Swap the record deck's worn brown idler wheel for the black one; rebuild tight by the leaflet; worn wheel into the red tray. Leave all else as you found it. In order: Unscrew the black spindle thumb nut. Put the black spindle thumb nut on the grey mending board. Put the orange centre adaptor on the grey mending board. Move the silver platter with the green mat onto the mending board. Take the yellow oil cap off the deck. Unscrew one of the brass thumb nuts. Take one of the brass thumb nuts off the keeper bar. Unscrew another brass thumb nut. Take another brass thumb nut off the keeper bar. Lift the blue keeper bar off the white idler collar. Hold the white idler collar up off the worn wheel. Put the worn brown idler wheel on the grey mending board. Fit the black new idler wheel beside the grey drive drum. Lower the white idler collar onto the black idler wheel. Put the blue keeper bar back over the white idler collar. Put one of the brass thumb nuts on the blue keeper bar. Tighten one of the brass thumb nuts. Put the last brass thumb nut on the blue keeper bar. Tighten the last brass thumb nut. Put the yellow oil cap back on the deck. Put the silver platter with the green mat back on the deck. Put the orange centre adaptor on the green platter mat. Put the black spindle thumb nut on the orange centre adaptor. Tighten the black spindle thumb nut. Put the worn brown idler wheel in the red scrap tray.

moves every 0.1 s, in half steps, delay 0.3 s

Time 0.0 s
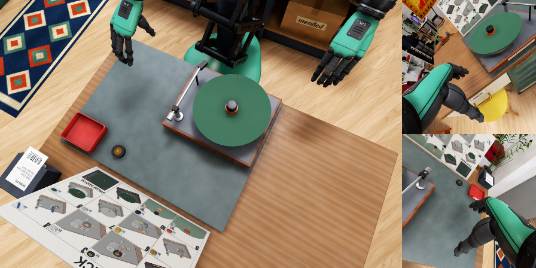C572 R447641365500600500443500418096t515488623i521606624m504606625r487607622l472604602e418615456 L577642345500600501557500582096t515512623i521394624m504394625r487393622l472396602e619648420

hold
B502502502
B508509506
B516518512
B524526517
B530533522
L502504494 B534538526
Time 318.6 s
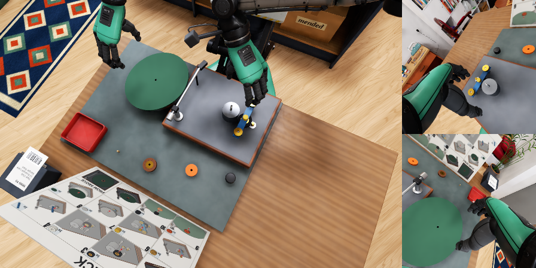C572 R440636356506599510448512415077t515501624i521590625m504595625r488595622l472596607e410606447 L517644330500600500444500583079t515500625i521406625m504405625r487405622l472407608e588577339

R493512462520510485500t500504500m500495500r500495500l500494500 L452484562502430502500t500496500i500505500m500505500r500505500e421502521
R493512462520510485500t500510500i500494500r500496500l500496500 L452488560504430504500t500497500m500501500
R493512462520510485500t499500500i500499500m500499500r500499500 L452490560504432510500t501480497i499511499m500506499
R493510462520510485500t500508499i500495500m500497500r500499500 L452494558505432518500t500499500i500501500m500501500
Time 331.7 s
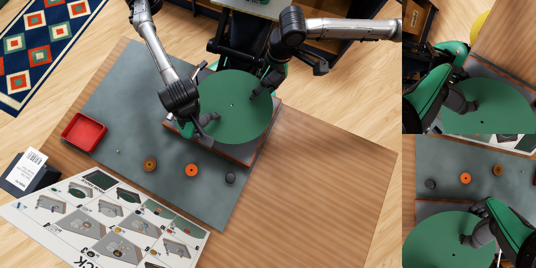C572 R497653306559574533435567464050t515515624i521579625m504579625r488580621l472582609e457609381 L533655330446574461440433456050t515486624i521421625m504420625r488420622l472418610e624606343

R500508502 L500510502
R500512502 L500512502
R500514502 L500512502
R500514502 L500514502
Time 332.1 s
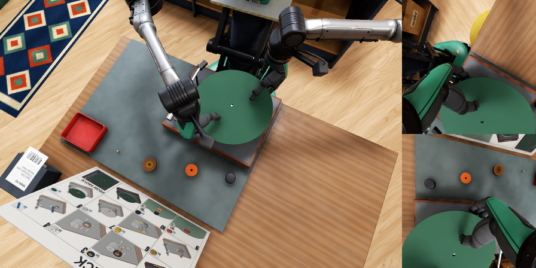C572 R497654306559574533435567464050t515515624i521579625m504579625r488580622l472582609e457609381 L533656330446574460440433456050t515486624i521421625m504420625r487420622l472418610e624606343

R500512502 L500514502
R500510502 L500512502
R500508502i500498500 L502508502
R500508502 L502508502i500502500
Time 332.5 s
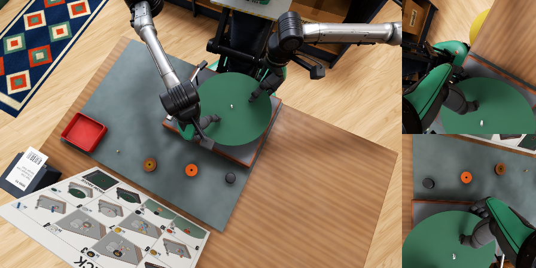C572 R497658306559574533435567464050t515515624i521579625m504579625r488580622l472582609e456611381 L533660330446575461440433456050t515486624i521421625m504420625r487420622l472418610e624608343

R500508502r500497499 L500508502
R500508502 L500508502i500500501
Ri500500501r500499500 Li500498500r500499500
Ri500502500 Lr500497501
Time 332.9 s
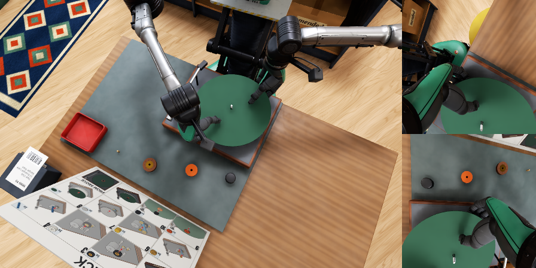C572 R497660306559574533435567464049t515515624i521578625m504579625r488579622l472582609e456612381 L533662330446574460440433456050t515486624i521422625m504420625r488421621l472418610e624608343

Rr500502501 L500500500
Rr500502500 Lr500498500
Rr500502500
hold
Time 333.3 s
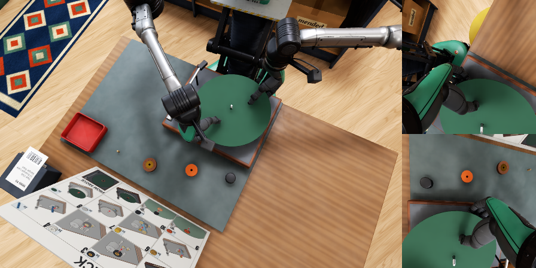C572 R497661307559574532435567464050t515515624i521579625m504579625r488579621l472582609e456613381 L533663331446575461440433456050t515486624i521421625m504420625r488421622l472418610e624609343

R498500498 L504500502
R494500494 L508500506
R488498492 L512500510
R484498491 L516498511
R480490489 L520490511
R482470485 L520470511
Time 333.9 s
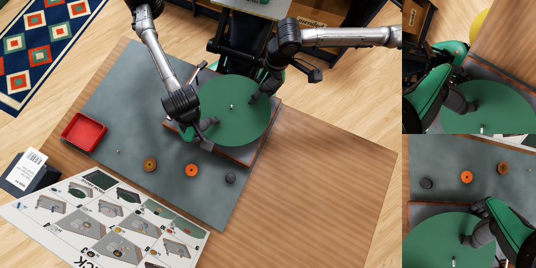C572 R496661306559574533435567464050t515515624i521579625m504579625r488580621l472582609e457612381 L534663331446575461440433456051t515486624i521421625m504420625r488420621l472418610e626609344

R484448487 L518448507500502500500
R488434494500504500500 L514434502500506500500
R490432502500510500500 L512432494500508500500
R490440510500512500500 L508440490500512500500
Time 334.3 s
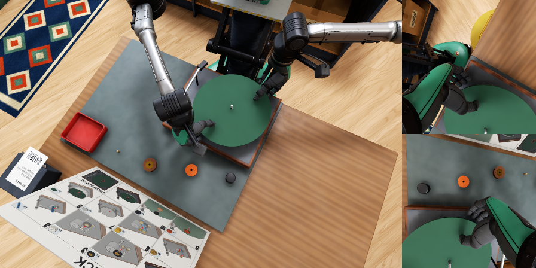C572 R492658303559574533435567464050t515515624i521579625m504579625r488580621l472582609e460609380 L538659333446575461440433456051t515486624i521421625m504420625r488420621l472418610e630607347

R492456510500512500500 L504456490500512500500
R494476506 L502476494
hold
hold
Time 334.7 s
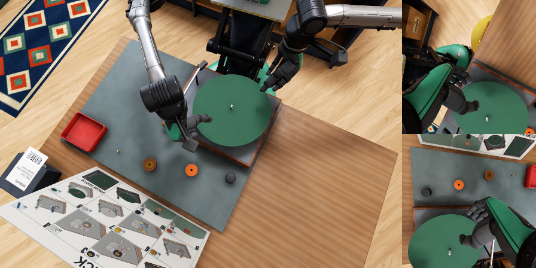C572 R490646303560574529433567467050t515515624i521579625m504579625r488580621l472582609e459605380 L540648332444575464438433459051t515486624i521421625m504420625r488420621l472418610e631605348

hold
L500500500i500499500
Lt500505501i501494502m500497501r500503499l500501500
Lt500514501i501484501m501489501r500518491l502513499
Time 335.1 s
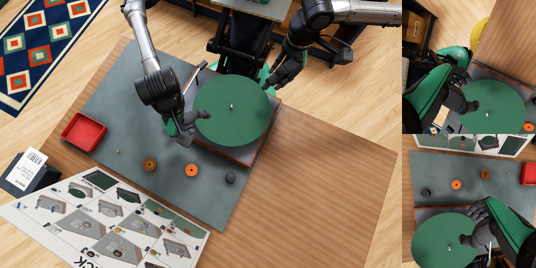C572 R490643304561574527432567470050t515515624i521579625m504579625r488580621l472582609e457603381 L540645332443575465436433461051t515486624i521421625m504420625r488420621l472418610e631604348

Lt500521499i502482500m501480500r502537470l504531488
Lt500520498i502484498m502478499r502534453l506542463
Li502488498r502518461l504528456
Lm501493499r501503477l502509468
Li500497499l500500488
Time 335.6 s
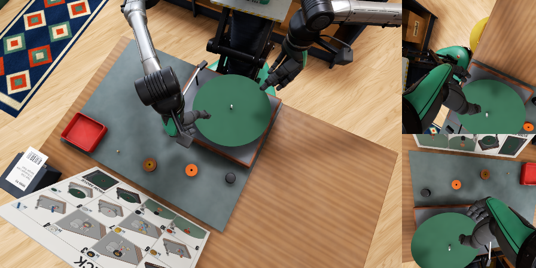C572 R490643304561574527432567470050t515515624i521579625m504579625r488580621l472582609e457603381 L540645332443575465436433461077t515499625i522406627m505409626r488442609l475434607e631604348

Lr500499496l501500497
Lr500500498l501500498
Rt500499500i500502501m500501500
Rt500493501i501509502m500505501r500493498l501497500 Ll500500498
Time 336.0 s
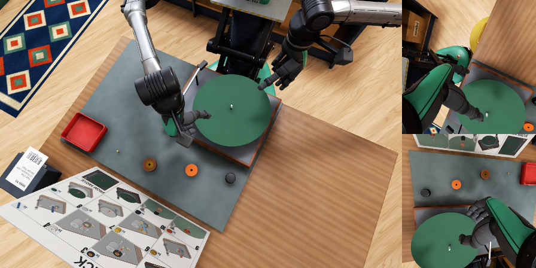C572 R490643304561574527432567470050t515515624i521579625m504579625r488580621l472582609e457603381 L540645332443575465436433461096t515511623i524394624m506394625r490460568l479462563e631604349

Rt500483501i502518501m501514501r500477487l503481497
Rt500477499i502518499m502522500r502462464l506464483 Ll500500499
Rt500481497i502516497m502521499r502471455l505462462 Ll500499499
Rr502486465l502478457
Rl500495472
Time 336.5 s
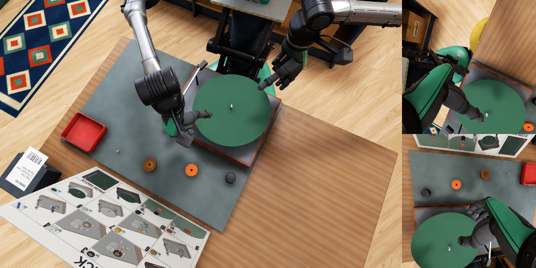C572 R490643304561574527432567470074t515502626i522594627m505589626r488562613l474569608e457603381 L540645332443575465436433461096t515512623i524394624m506394625r490460566l479462561e631604349

Rl500500489
Rr500501495l501500496
Rt500504501i500497501m500499500 Lt500499500i500503501m500502500
R500500492496494508500t500513502i500489501m500493500 L506494494504488494500t500494501i500511501m500507500
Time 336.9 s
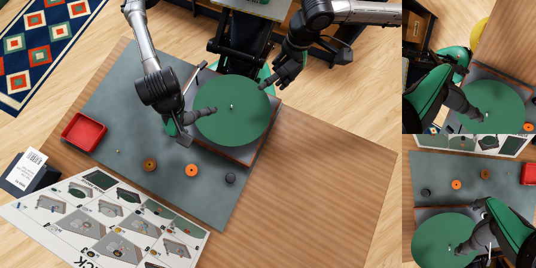C572 R490643304561574527432567470096t515488623i524606624m506606625r490539571l478539563e457603381 L540645332443575465436433461096t515512623i524394624m506394625r490460566l479461560e631604349

R497498480491484518500t500518502i500485501m500488500 L516488485512472486500t500489501i500516501m500512500
R495498472487476522500t500515501i500488500m500488500 L523484475519458479500t500485501i500513500m500512500
R495500470487474524500t500511500i500489500m500488500 L529484471523450477500t500487500i500511500m500512500
R495500470485476524500t500512500i500488500m500488500 L529484469525446477500t500489500i500512500m500512500
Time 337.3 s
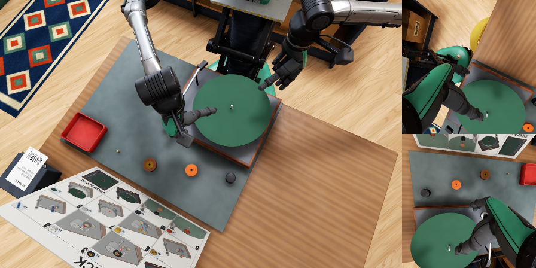C572 R489643303558577528431564466089t515496624i524597626m506602625r490540567l479539560e460602380 L541644331447577464437436456092t515508624i523402625m506399625r490460566l479461560e629604347

R495498470483476525500t500507500i500488500m500488500 L529484467527446479500t500488500i500512500m500512500e471488483
R495500472481476523500t500505500i500495500m500488500 L527484463529446483500t500489500i500505500m500512500e478490487
R495500472481474521500t500503500i500496500m500495500 L527486461528446487500t500496500i500504500m500505500e484494491
R493498472481474521500m500496500 L527486457526444491500t500497500m500504500
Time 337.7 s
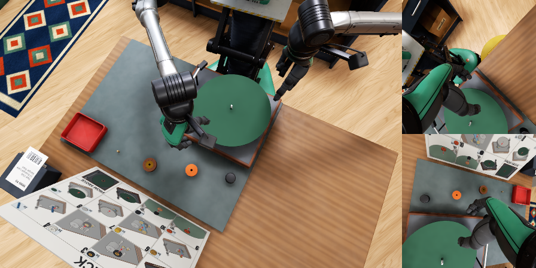C572 R487643297538588528429548448056t515513625i524582625m506585625r490540567l479539560e466600379 L548641324474589464449455426060t515492624i523419625m506415625r490460566l479461560e623602343

R493500474479476521500t501500500 L525488455526442495500t501500500i500501500m500501500
R495504474477476519500t501512498i499493499m500492498r500500498l500501498 L525490453526442497500t501486498i500507499m500508499r500500498l500500498
R493508474477476517500t500501500i500501500m501500500r500500499l501500500 L522492451522442499500t500498500i500501500m500501500r500499500l501500500
R491516472478476515500i500501500m500501500 L520492447520442501500i500499500
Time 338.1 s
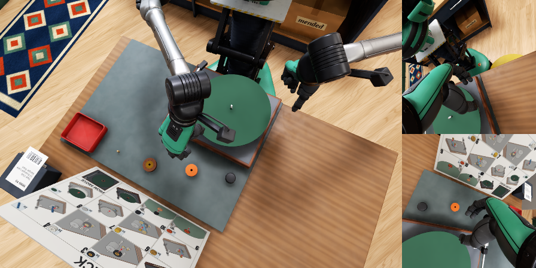C572 R485644291519596521434529430045t515516625i524576625m506577625r490540567l479539560e464600379 L554639316495597476480476405045t515484625i523424625m506423625r490460566l479461560e620601341

R491524472478478515500r500500501l500500501 L518494445516440503500r500500501l500500501
R493536476482482511500t500498500i500501500 L516496441514440506500
R493542484488488506500 L514496440510438506500
R494544488494494502500 L508498436506438504500
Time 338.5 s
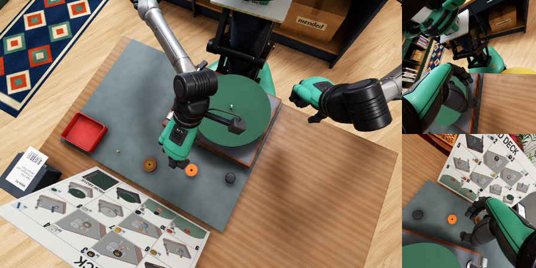C572 R483646284505600508445509417042t515519625i524575625m506575625r490540566l479539560e460601380 L559637306502600492522492403040t515480624i523426625m506425625r490459566l479461560e619602340

R496542492 L504500434502438504500
R498540494498500500500 L502502432500438502500
R498540496 L502502430500438500500
R498538494 L500504430498438500500e496492500
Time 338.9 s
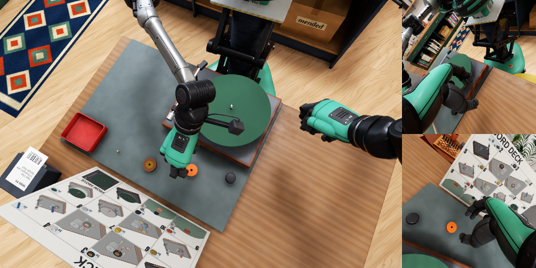C572 R482655281500600501452501412043t515518624i524576625m506575625r490540566l478539560e458605380 L561637294500600500562500422042t515482625i524425625m506425625r490460566l479461560e618603340

R496536494 L498504430498438500500
R496524496 L498502438498444500500
R498510500 L498502448498454500500
L499500468496472500500
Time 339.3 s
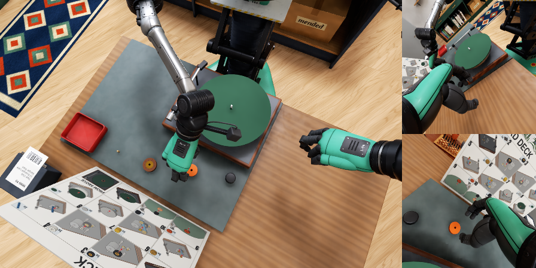C572 R481663279500600500452500412043t515518624i524576625m506575625r490540566l478539560e459609380 L561638279500600501590501456042t515482625i523425625m506425625r490460566l479461560e616602339

L500498488496488500500
hold
hold
hold
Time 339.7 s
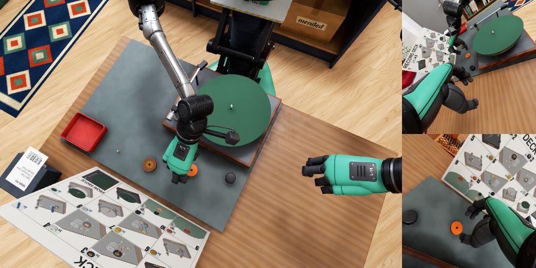C572 R481666279500600500452500412043t515518624i524576625m506575625r490540566l478539560e459610380 L561638270500600500599500483042t515482625i523425625m506425625r490460566l479461560e615602339

L500500500
R500504500
R500516498
R502532498
R502540498
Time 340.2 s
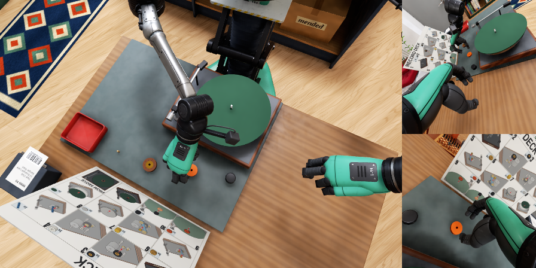C572 R481665279500600500452500412043t515518624i524576625m506575625r490540566l478539560e459610380 L561638270500600499599500483042t515482625i523425625m506425625r490460566l479461560e616602339

R500538498
R500532498
R500522500
R500518500
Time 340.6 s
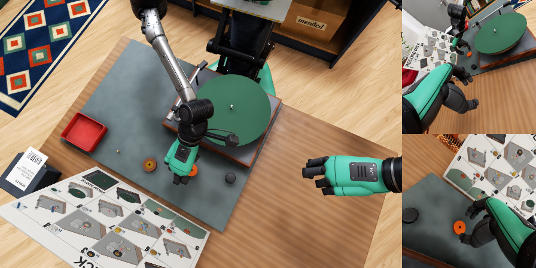C572 R481672278500600500452500412043t515518624i524576625m506575625r490540566l478539560e461614379 L561638270500600499599500483042t515482625i523425625m506425625r490460566l479461560e616602339

R500514500
R500512500
R500510500
hold
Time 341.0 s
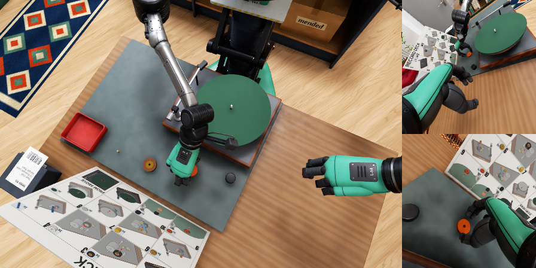C572 R481677278500600500452500412043t515518624i524576625m506575625r490540566l478539560e462616379 L561638270500600499599500483042t515482625i523425625m506425625r490460566l479461560e616602339

R500502502
hold
hold
Rt500504500i500496500m500497500
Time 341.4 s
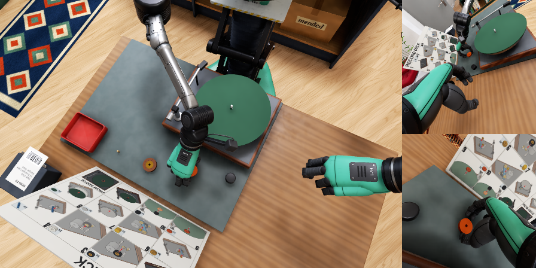C572 R481679278500600500452500412043t515518624i524576625m506575625r490540566l478539560e462616379 L561638270500600499599500483042t515482625i523425625m506425625r490460566l479461560e616602339

Rt500505500i500495500m500496500
Rm500496500
R500502500t500505500i500495500m500496500
Ri500495500m500496500
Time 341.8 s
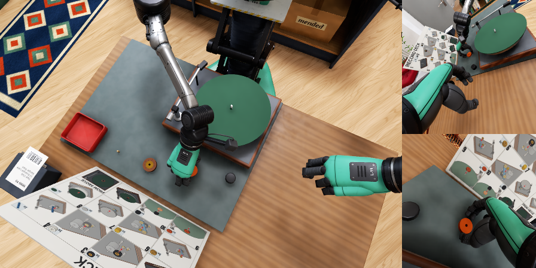C572 R481679278500600500452500412039t515520624i524574625m506573625r490540566l478539560e462616379 L561638270500600499599500483042t515482625i523425625m506425625r490460566l479461560e616602339

Rt500505500i500495500m500496500
Rt500500499i500498500m500501500
Rt501506499m500499500r500500499
Rt501511498i499497499m500496499r500500497l501500497
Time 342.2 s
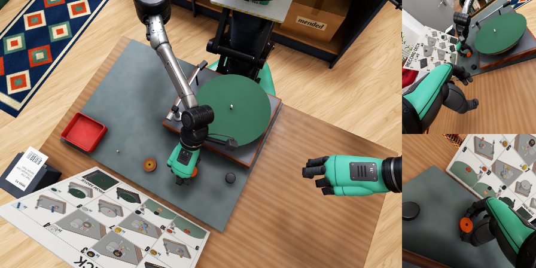C572 R481679278500600500452500412033t515522625i524569626m506569625r490540566l478539560e462616379 L561638270500600499599500483042t515482625i523425625m506425625r490460566l479461560e616602339

Rt501515497i499495499m500494498
R500500500t501513497r500500497
R498492500t501513497i499493498m500493498r500500497l501500497
R498486500m500494498r500500497
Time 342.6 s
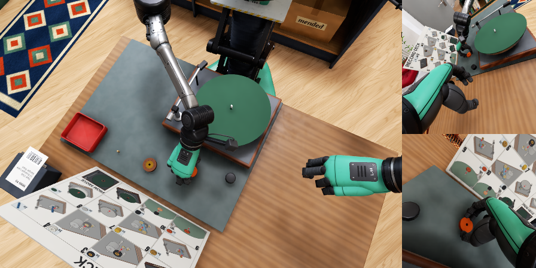C572 R481679278500600500452500412031t515524624i524569625m506569625r490540564l479539557e462616379 L561638270500600499599500483042t515482625i523425625m506425625r490460566l479461560e616602339

R500478500t500508499i500495499m500495499r500500497
R502472502r500500497l500500498
R500458502t501509498l500500498
R500442500i499496499r500501497l500501498
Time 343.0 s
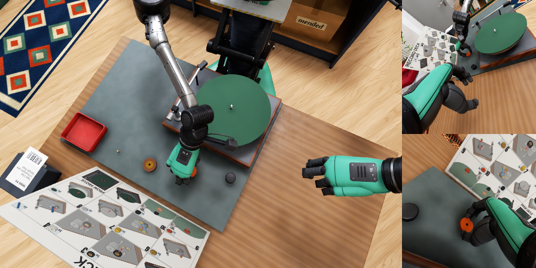C572 R481677278500600500452500412030t515524624i524569625m506569625r490540561l479539555e462616379 L561638270500600499599500483042t515482625i523425625m506425625r490460566l479461560e616602339

R498418500
R502402504
R510394514r499501499l500501499e488456506
R523404531
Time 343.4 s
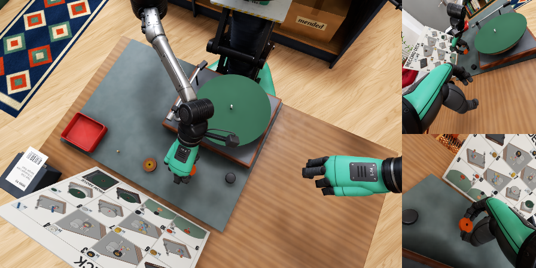C572 R481665278500600500452500412031t515523624i524568625m506569625r490541557l479540552e460610379 L561638270500600499599500483042t515482625i523425625m506425625r490460566l479461560e616602339

R538434553t501510498i499495499m500495498r500501499
R550464568t501512498i499494499m500494498r500502499l500501499 L492500500
R552488572t501513498 L474502501
R552500570t501513497 L454506501
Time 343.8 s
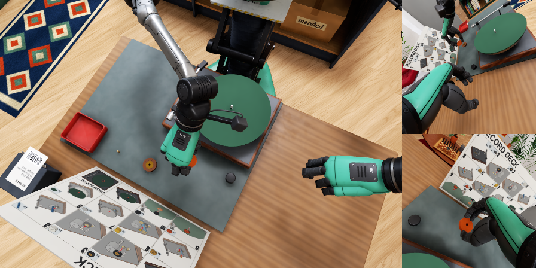C572 R485646284500600499452500412031t515523624i524569625m506569625r490542557l478541551e456601382 L561638270500600499599500483042t515482625i523425625m506425625r490460566l479461560e616602339

R550504568 L430510504
R550504568 L414514503
R550502568 L402514503
R550502568 L400516503500500500500
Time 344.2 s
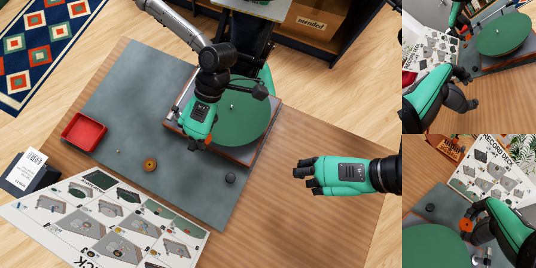C572 R496645298500600499452499412030t515524624i524568625m506569625r490543556l478542551e450598385 L552640270500600500599500483042t515482625i523425625m506425625r490460566l479461560e612603337

R550502568 L398516505
R546502563 L400520505
R540502553 L404532505
R529502537t501512498 L414546507
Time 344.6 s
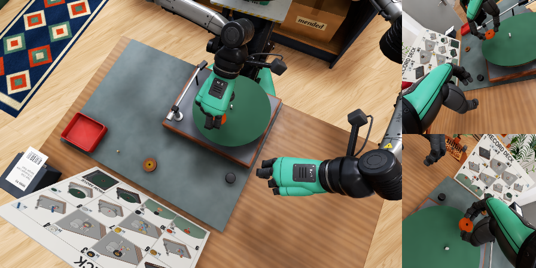C572 R505645311500600499452499412030t515524624i524568625m506569625r490543556l478542551e449596386 L534643271500600500599500483042t515482625i523425625m506425625r490460566l479461560e603603334

R515502520t501510498 L436558508
Rt500509498i500495499m500495498 L458564507
Ri500496499 L478558507
L486550506
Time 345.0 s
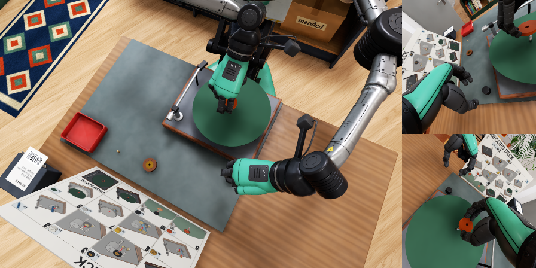C572 R512645320500600500452500413030t515524624i524568625m506569625r490543556l478542551e450595386 L515650273500600500599500483042t515482625i523425625m506425625r490460566l479461560e590605331

Rt501509498i499496499 L490540506
L492532504
L496518502
hold
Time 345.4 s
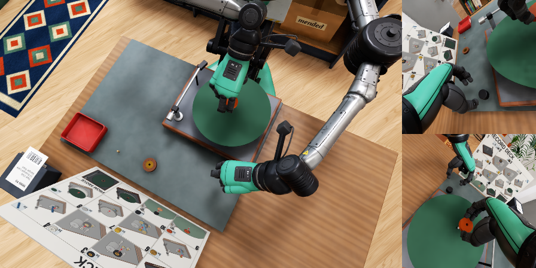C572 R512645320500600500452500412030t515523624i524568625m506569625r490543556l478542551e450595385 L510663274500600500599500483042t515482625i523425625m506425625r490460566l479461560e587611331

hold
hold
hold
hold
hold
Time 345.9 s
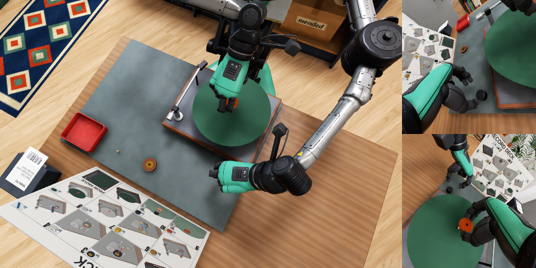C572 R512645320500600500452500412031t515523624i524568625m506569625r490543556l478542551e450595385 L510665274500600500599500483042t515482625i523425625m506425625r490460566l479461560e587612331

hold
R502506502
R504514502 L500498502
R506518502
R504518502
R502516502
R500512500 L500498500
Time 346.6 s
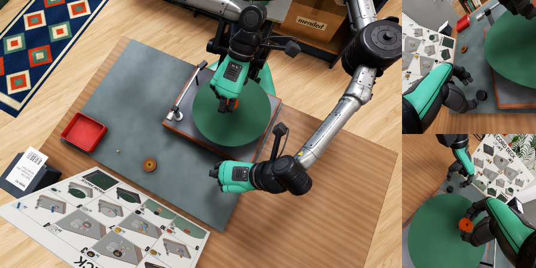C572 R513648321500600500452500412031t515523624i524568625m506569625r490543556l478542551e450596385 L510665275500600500599500483042t515482625i523425625m506425625r490460566l479461560e587612331

R500508500
R500508500
R500508502
R500506500
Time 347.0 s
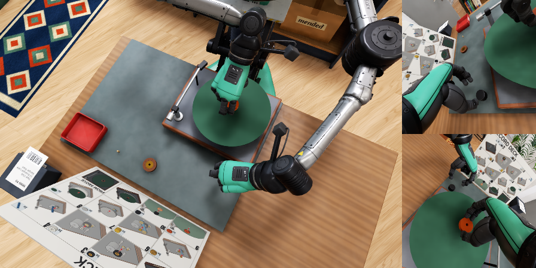C572 R513651321500600500452500412031t515523624i524568625m506569625r490543556l478542551e450597385 L510665274500600500599500483042t515482625i523425625m506425625r490460566l479461560e587612331

R500504500
hold
hold
hold
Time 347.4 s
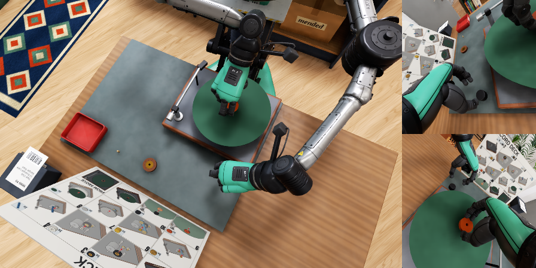C572 R513652321500600500452500412031t515523624i524568625m506569625r490543556l478542551e450598385 L510665274500600500599500483042t515482625i523425625m506425625r490460566l479461560e587612331

R500504502
R500512502
R500514500
R500512500
R500510500t502509499
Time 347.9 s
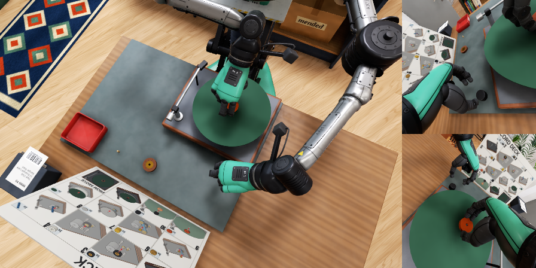C572 R513653321500600500452500412031t515523624i524568625m506569625r490543556l478542551e450598385 L510665274500600500599500483042t515482625i523425625m506425625r490460566l479461560e587612331

R500508500
R500504500
hold
hold
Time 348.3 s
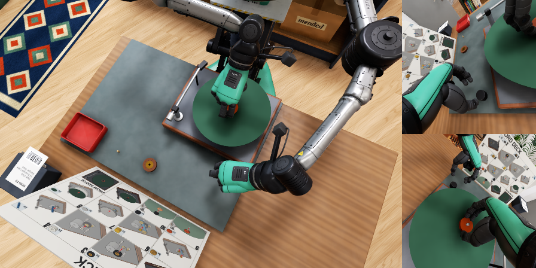C572 R513655321500600500452500412031t515523624i524568625m506569625r490543556l478542551e450599384 L510665274500600500599500483042t515482625i523425625m506425625r490460566l479461560e587612331

Rt501505499i500498499m500498499 L500516500
Rt500499500i500499500m500499500 L502534498
Ri500501500m500501500 L502544498
Rt500498500i500502500m500502500 L500544498502498498500
Rt500498500i500503500m500502500 L500536500
